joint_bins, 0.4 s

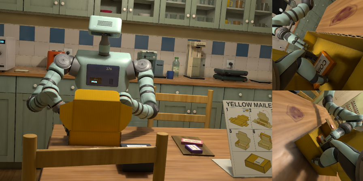R joints 50 29 -14 88 103 -108 -30, 564 -134 35, 19 2 -98, -9 100 0, 3, tips 13 32 104, 19 48 105, 4 48 104. L joints 57 15 -24 81 85 -96 -29, 572 1 18, 23 -2 -97, 8 100 0, 56, tips 13 -6 104, 17 -75 106, 3 -75 105. Torso joints 157. Base. Camera 2028 -8 460, -98 11 -14, 10 99 8

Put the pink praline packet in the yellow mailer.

128 128 128 128 128 128 128 0 129 128 127 128 128 128 128 128 128 128 128 128 128 128 128 128 210 128 133 128 128 125 128 128 126 128 128 128 128 128
